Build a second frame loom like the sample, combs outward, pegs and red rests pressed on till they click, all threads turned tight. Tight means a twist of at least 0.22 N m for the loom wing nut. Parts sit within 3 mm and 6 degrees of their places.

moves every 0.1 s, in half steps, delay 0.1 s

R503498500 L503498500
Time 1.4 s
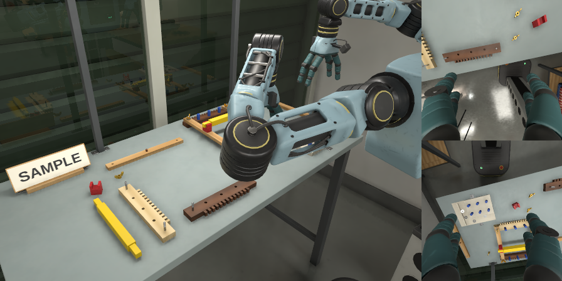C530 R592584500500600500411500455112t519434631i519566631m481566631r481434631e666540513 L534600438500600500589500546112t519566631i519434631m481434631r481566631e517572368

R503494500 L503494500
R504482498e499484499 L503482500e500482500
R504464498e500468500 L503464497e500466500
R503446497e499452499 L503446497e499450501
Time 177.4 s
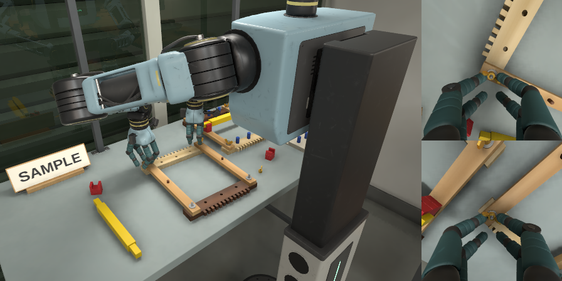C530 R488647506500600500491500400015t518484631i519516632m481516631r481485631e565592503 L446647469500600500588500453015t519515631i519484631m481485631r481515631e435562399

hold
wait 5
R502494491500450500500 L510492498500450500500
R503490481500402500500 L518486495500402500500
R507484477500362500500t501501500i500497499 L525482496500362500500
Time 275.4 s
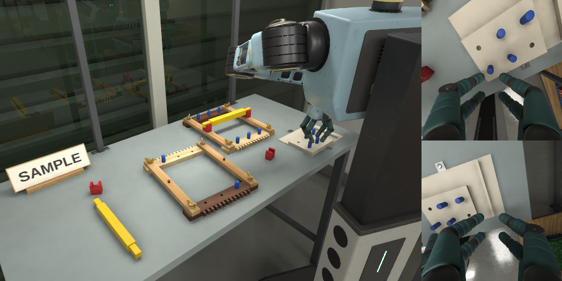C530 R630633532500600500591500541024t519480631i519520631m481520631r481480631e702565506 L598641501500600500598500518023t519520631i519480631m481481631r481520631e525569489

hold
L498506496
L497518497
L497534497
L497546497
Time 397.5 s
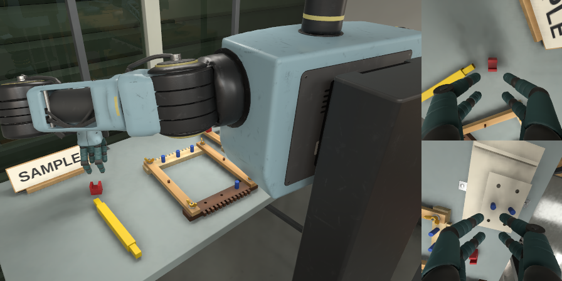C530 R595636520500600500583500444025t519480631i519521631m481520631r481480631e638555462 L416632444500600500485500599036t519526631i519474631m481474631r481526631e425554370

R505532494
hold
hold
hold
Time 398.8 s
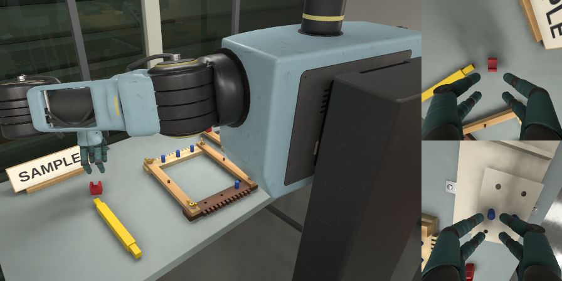C530 R596647519500600500582500443025t519480631i519521631m481520631r481480631e636559463 L416632444500600500485500599036t519526631i519474631m481474631r481526631e425554370

R500514497
R500506497
hold
Rt500506500i500494500m500495500r500505500
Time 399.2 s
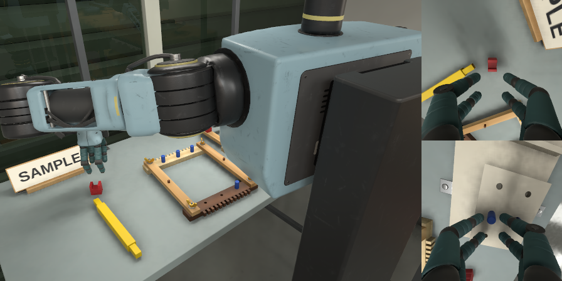C530 R596650519500600500582500443025t519480631i519521631m481520631r481480631e635560463 L416632444500600500485500599036t519526631i519474631m481474631r481526631e425554370

hold
Rt500506500i500494500r500505500
Rt500506500i500494500m500495500r500505500
Rt500506500i500494500m500495500r500505500
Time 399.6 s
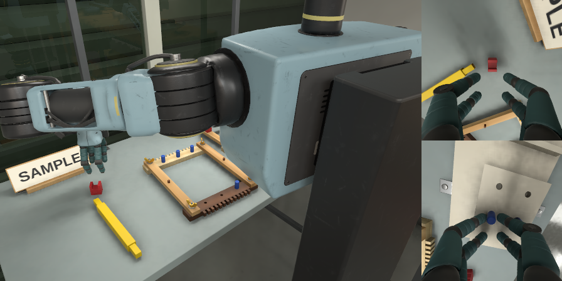C530 R596650519500600500582500443014t519485631i519515631m481516631r481485631e635560463 L416632444500600500485500599036t519526631i519474631m481474631r481526631e425554370

Rt500501500i500499500r500505500
Rm500495500r500505500
Rm500495500r500505500
Ri500499499m500495500r500505500
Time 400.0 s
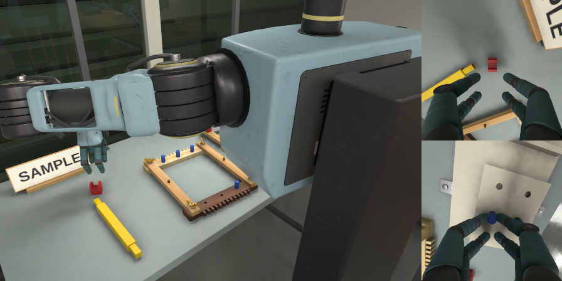C530 R596650519500600500582500443012t519487632i519515632m481511631r481490631e635560463 L416632444500600500485500599036t519526631i519474631m481474631r481526631e425554370

Rm500495500r500504500
Rt500504499i500494498m500498499r500503499
Rt500507497i500489496m500493496r500507496
Rt500507497r500508496
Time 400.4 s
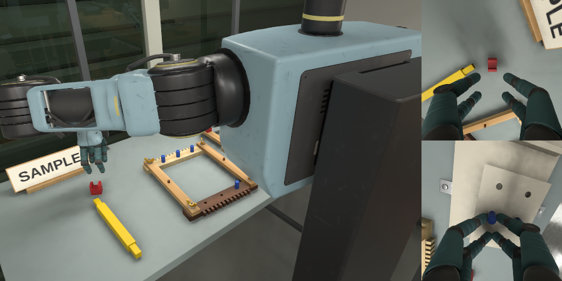C530 R596650519500600500582500443010t519487632i519514631m481507631r481494631e635560463 L416632444500600500485500599036t519526631i519474631m481474631r481526631e425554370

Rt500507497i500489496
Rm500493497
hold
hold
R501482499
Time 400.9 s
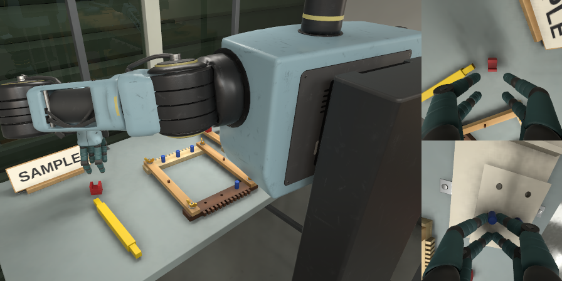C530 R596650519500600500582500443009t519488631i519514631m481507630r481494631e635560463 L416632444500600500485500599036t519526631i519474631m481474631r481526631e425554370

R500464497
R500434497
R495416493499498501500
R479420478499490501500
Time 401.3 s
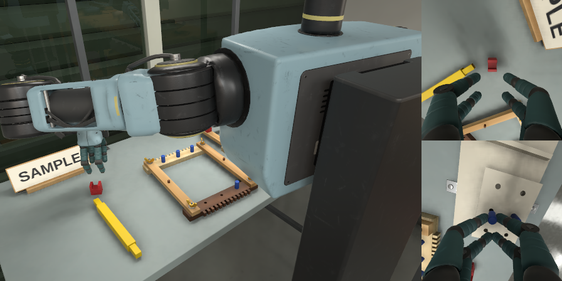C530 R596644519500600500582500443009t519488631i519514631m481507630r481494631e637558462 L416632444500600500485500599036t519526631i519474631m481474631r481526631e425554370

R458440457499478501500
R429466427500462500500
R405484405500448500500
R389496390500436500500
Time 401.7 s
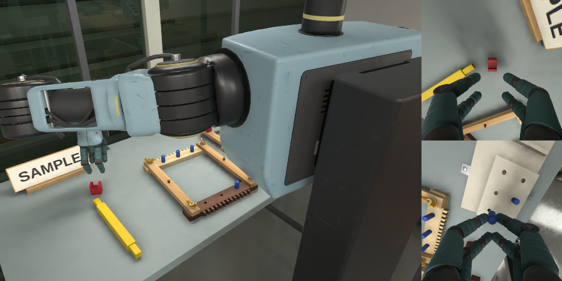C530 R586634509500600501591500459009t519488631i519514631m481507630r481494631e640554460 L416632444500600500485500599036t519526631i519474631m481474631r481526631e425554370

R383498382499426501500
R380500379499422501500
R381498378499420501500e453530530
R380498379499418501500e439534537
